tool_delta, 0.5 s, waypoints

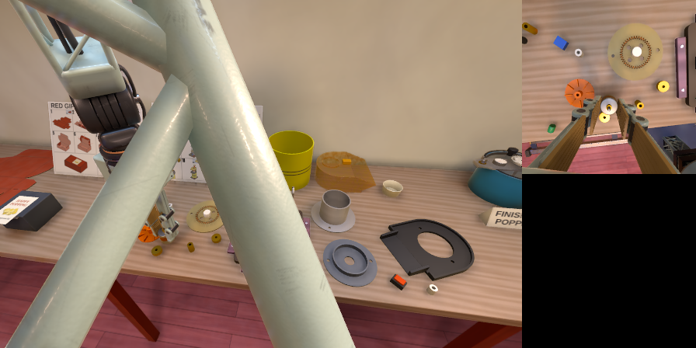R -272 488 395, 0 100 0, 92 0 -40, 34. Base. Camera 545, -2 62 78, 100 3 0

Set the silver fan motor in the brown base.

R563617378501500520466
